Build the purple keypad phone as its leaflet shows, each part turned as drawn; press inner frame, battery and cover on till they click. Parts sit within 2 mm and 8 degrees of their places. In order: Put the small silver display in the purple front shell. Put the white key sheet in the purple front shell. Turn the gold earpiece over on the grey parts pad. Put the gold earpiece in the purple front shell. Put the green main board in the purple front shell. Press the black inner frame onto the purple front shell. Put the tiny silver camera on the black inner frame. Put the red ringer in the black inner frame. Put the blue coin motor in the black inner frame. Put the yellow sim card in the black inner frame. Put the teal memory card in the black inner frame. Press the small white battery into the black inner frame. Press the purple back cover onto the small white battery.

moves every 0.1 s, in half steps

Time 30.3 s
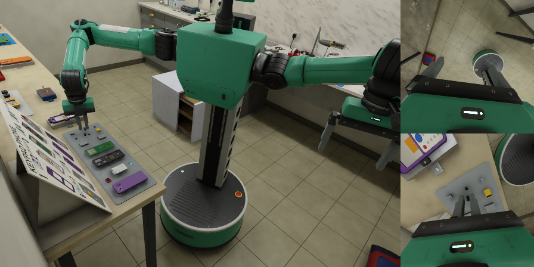C536 R391659466501600500592500538014e373585555 L590585354500600500410500544110e654552418

R502502501500504500500
R500498503
hold
hold
hold
R502508501500498500500
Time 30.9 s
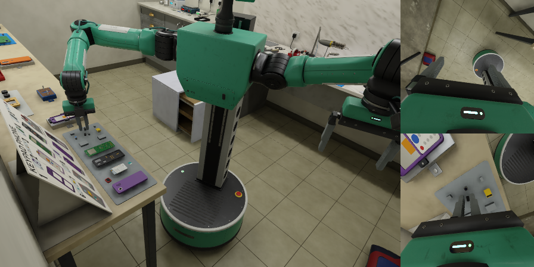C536 R391659466501600500593500537014e373585555 L590585354500600500410500544110e654552418

R500516500500496500500
R500516500
R500510500
R500508503
R500506503
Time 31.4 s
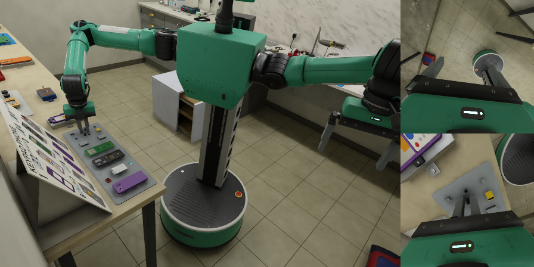C536 R391663466501600500592499538014e373586554 L590585354500600500410500544110e654552418

R502504501
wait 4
R500500503
hold
R499502502
hold
